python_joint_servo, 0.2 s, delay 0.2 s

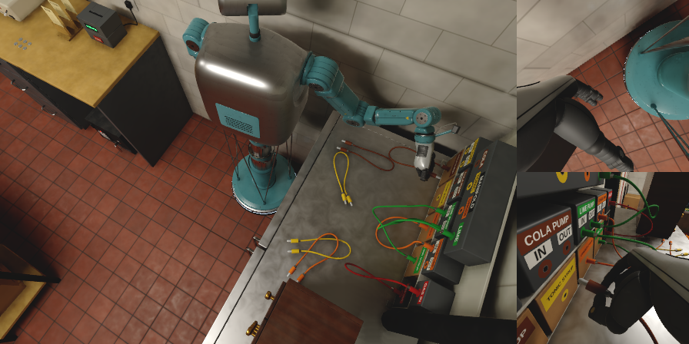R joints 17 27 89 106 -56 -94 83, -69 -728 1195, -10 -56 -83, -99 17 0, 3, tips 18 34 106, 18 59 108, 7 45 63. L joints 6 6 -33 24 18 -39 25, 93 230 657, -75 -4 -66, -65 -16 75, 96, tips 15 12 123, 21 -106 124, 4 -106 125. Torso joints 526. Base. Camera -701 -373 2282, 33 20 -92, 41 -91 -5
right.servo_j([0.298, 0.475, 1.552, 1.858, -0.981, -1.649, 1.452])
right.gripper.move(0.003)
right.move_thumb(0.018, 0.034, 0.106)
right.move_index(0.018, 0.059, 0.108)
right.move_middle(0.007, 0.045, 0.063)
left.servo_j([0.098, 0.104, -0.574, 0.422, 0.306, -0.674, 0.436])
left.gripper.move(0.096)
left.move_thumb(0.015, 0.012, 0.123)
left.move_index(0.021, -0.106, 0.124)
left.move_middle(0.004, -0.106, 0.125)
torso.move(0.526)
base.move(0.000, 0.000, 0.000)

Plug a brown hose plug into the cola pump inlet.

right.servo_j([0.296, 0.553, 1.562, 1.793, -0.925, -1.623, 1.386])
right.gripper.move(0.000)
right.move_thumb(0.018, 0.039, 0.104)
right.move_index(0.019, 0.052, 0.105)
left.servo_j([0.099, 0.104, -0.573, 0.419, 0.307, -0.672, 0.434])
